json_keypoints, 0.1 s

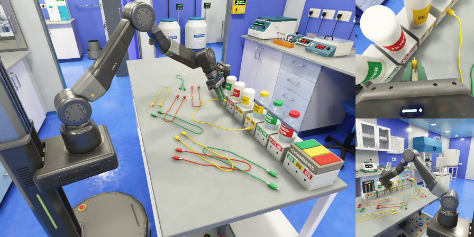R 741 -59 72, 26 -39 -88, -83 -55 0, 13. Base. Camera 125 -812 547, 37 77 -53, 90 -44 -2
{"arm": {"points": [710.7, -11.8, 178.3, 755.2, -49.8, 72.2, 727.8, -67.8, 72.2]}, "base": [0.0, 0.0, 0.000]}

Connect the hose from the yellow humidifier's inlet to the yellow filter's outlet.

{"arm": {"points": [681.0, -64.1, 191.7, 729.8, -92.8, 85.4, 716.6, -108.0, 85.4]}, "base": [0.2, 0.0, 0.000]}
